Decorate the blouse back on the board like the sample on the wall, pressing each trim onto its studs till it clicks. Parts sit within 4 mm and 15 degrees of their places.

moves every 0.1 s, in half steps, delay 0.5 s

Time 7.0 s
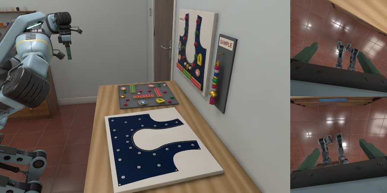C526 R391589458499600500534500406110e412558388 L384579556500600501534501406110e327553598

hold
B502500497
B507499488
B515498476
B523496464
B529495453
B534494444
B538493437
B542492431
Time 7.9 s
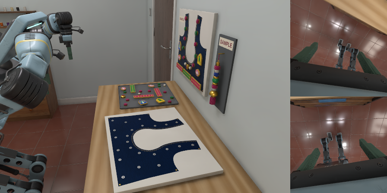C526 R393588455500600500531500405110e412558385 L390579553500600501531500405110e335553598

B545491426
B546491425
B547491424
B545491426
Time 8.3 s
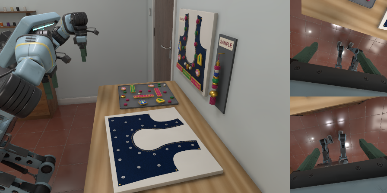C526 R405588442500600500514500401110e412558369 L418579539500600501515501401110e371553592

B542491431
B539492436
B534494443
B529495452
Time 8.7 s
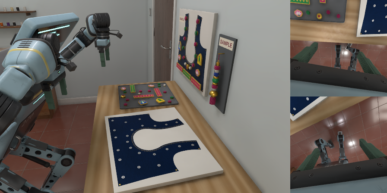C526 R418589420499600500491500400110e408558348 L453579512500600501491501400110e419553575

B523496463
B516498474
B508499486
hold
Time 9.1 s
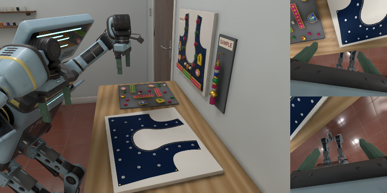C526 R424589399499600500471500404110e400558331 L477579482500600501472501404110e456553551

hold
hold
hold
hold
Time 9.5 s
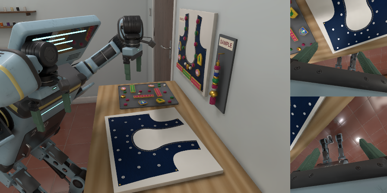C526 R426589390499600501463500407110e395558324 L486579468500600501463501407110e471553538

hold
hold
L506510518500492500460
L514524538499480502460
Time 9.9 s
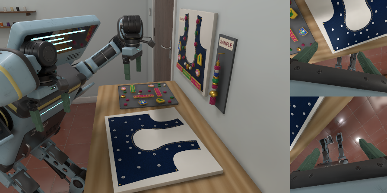C526 R425588391499600500463500407110e395558325 L485579469500600501464501407110e470553539

L522538561497466501460
L526546578500456500460e490552565
L527548582500452500468
L528550583500450500500
L528550583500450500500
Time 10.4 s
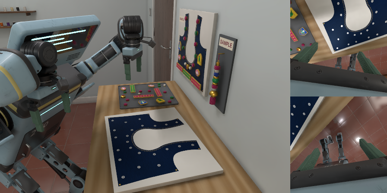C526 R425589391499600500463500407110e395558325 L486580470500600501466501406103e470554540

L528550583502448501500
L528550583502448501500
L528550583500450500500
L528550583500452500500
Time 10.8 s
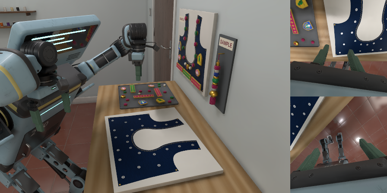C526 R425589391499600500463500407110e395558325 L492591488500600499501499400042e466567557

L528550583500450500500
L527550582500450500500
L528550583502450501500
L528550583502450501500
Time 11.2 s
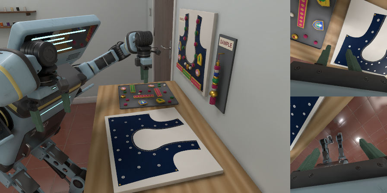C526 R425589391499600500463500407110e395558325 L498602506500600500540500408042e459577569

L527550582501450498500
L527550582501450498500
L527548581500452500500
L529548581502452501500
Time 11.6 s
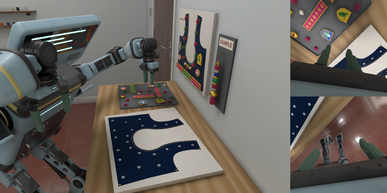C526 R425589391499600500463500407110e395558325 L505613525500600499571500430042e452586576

L527548581502450501500
L523544575500452500500
L520540567501456498500
L518530551501464498500
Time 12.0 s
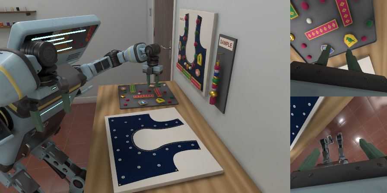C526 R425588391499600500463500407110e395558325 L511624543500600499593500462042e446591580

L512520533501476498500
L507508516500488500500
hold
L501500498
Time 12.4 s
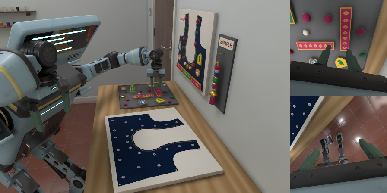C526 R425589391499600500463500407110e395558325 L516633558499600499600501494042e444592581

hold
L500502500
L501514498
L502526494
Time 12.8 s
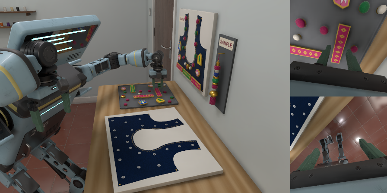C526 R425589391499600500463500407110e395558325 L519638567500600499599500515042e444593582

L502530496
L501530498
L500522500
L500510500
hold
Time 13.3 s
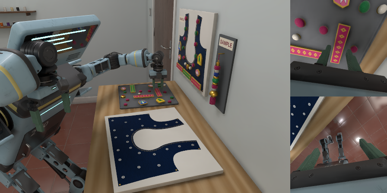C526 R425588391499600500463500407110e395558325 L519639566500600499599500514042e444593581

hold
L500500500501500498460
L500500500501500498460
L500500500500500500460
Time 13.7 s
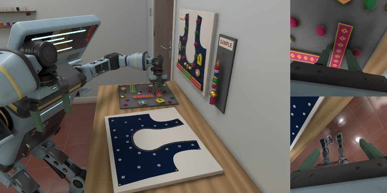C526 R425589391499600500463500407110e395558325 L520646566500600499599500514042e444594582

hold
L500498500
L500484500
L501468498
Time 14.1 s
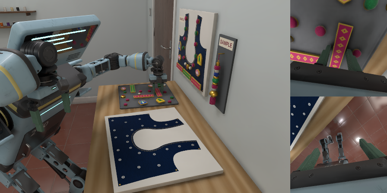C526 R425589391499600500463500407110e395558325 L520646566501600500599499514033e444594582

L497450486
L491438468
L484448439
L478464413
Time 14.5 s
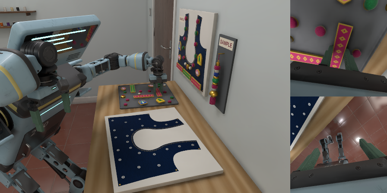C526 R425589391499600500463500407110e395558325 L520645566500600500599500514030e444594582

L474482401499498502500
L473494398
Re498500499 L472498395500498500500e521484487
L472500395
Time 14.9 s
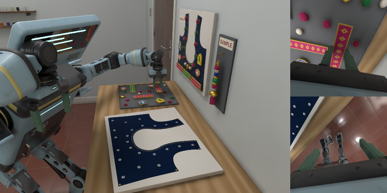C526 R425588391499600500463500407110e395558325 L518634561501600500599499515030e444593581

L473498393
L473502393499498502500
L472500395
L472500395
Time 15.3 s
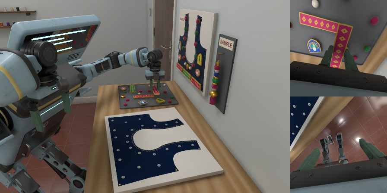C526 R425589391499600500463500407110e395558325 L512631537500600500599500516030e448591579

L474498396e547476454
L474498396500498500500e547468450
L472498395
L472500395498498499500
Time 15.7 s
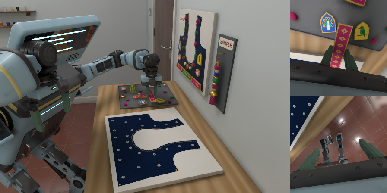C526 R425588391499600500463500407110e395558325 L506631516500600500599500517030e454588575

L474500396
L474500396
L472498395500498500500e542476414
L471500397e536476413
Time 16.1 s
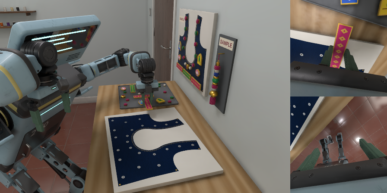C526 R425588391499600500463500407110e395558325 L499631493500600501598500518030e465582564

L473500398e531482409
L474500396e526486405
L474498396500498500500e520484400
L471498397
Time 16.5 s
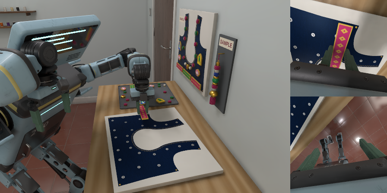C526 R425589391499600500463500407110e395558325 L493631470500600500598500519030e476578548

L472500395498498499500
L473500398
L472500395
L471500397500498500500e485496394
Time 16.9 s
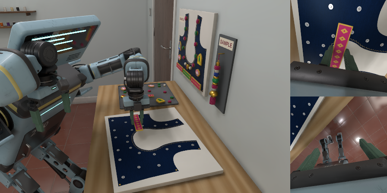C526 R425588391499600500463500407110e395558325 L487631447500600501598500520030e483574527

L473500398e479498400
L472498400498498499500e473502402
L474500407e469504412
L479500420
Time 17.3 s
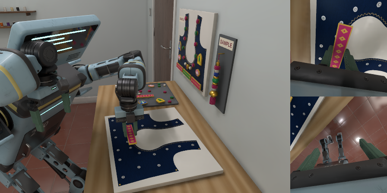C526 R425589391499600500463500407110e395558325 L479631421500600500598500521030e484572498

L484500439
L490498457
L496498479
L499500493
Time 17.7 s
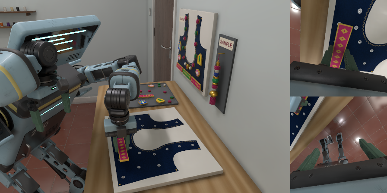C526 R425588391499600500463500407110e395558325 L474631401500600500597500523030e480572481

hold
hold
L509508510
L518516520
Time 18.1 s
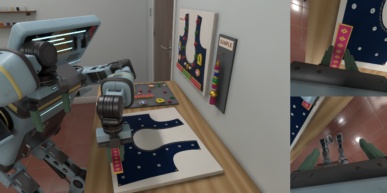C526 R425588391499600500463500407110e395558325 L470631389500600500597500522030e474574466

L519532521500498500500
L514544514
L506540507
L501530503
L500520500
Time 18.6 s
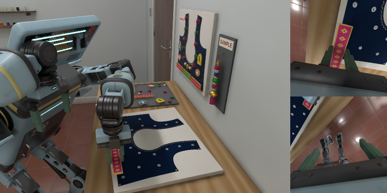C526 R425588391499600500463500407110e395558325 L471631390500600500597500522030e474574467

L500516500
L500522500
L500530500
L502534501
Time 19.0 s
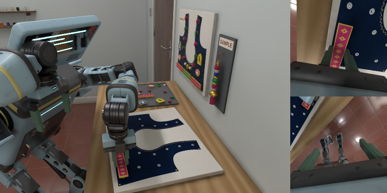C526 R425589391499600500463500407110e395558325 L474640393500600500597500523030e477579470

hold
L501518503
L499502502
L499498502
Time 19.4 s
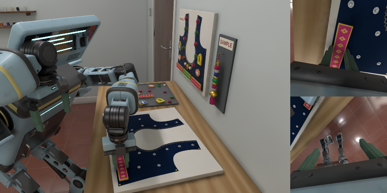C526 R425588391500600500463500407110e395558325 L474642393500600499597500523030e478579470

hold
hold
hold
L499496502
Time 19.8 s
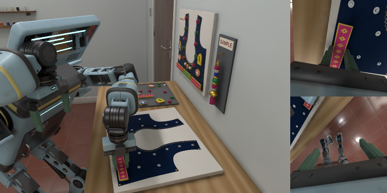C526 R425589391499600500463500407110e395558325 L474642393500600499597500523030e478580470

L499494502
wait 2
L499494502502500501510
hold
L500496500
hold
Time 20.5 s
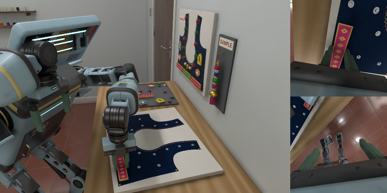C526 R426589391499600500463500407110e395558325 L474642393500600499597500523030e478579470

L500492500
L500476500
L501464513
L499458539500502500500
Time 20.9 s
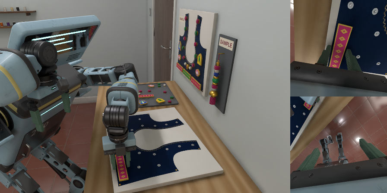C526 R425588391499600500463500407110e395558325 L474641393500600500597500523040e477579470

L500462567
L500478593500502500500e526474589
L501492607e525480606
L502498611500502500500e520488608
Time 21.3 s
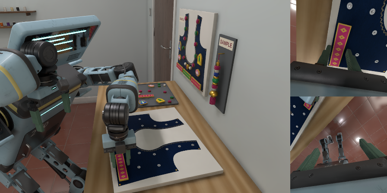C526 R425589391499600500463500407110e395558325 L474638393500600500597500523040e477578470

L500502610
L500502610502502501500
L502502611
L502500609502502501500
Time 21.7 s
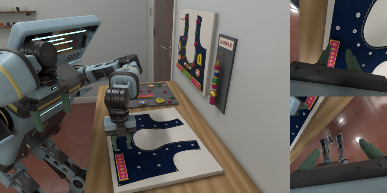C526 R425588391499600500463500407110e395558325 L474631413500600500598500522040e483571490

L500500610e484506612
L500500610499502502500e474510610
L500502610e465514611
L500502610502502501500
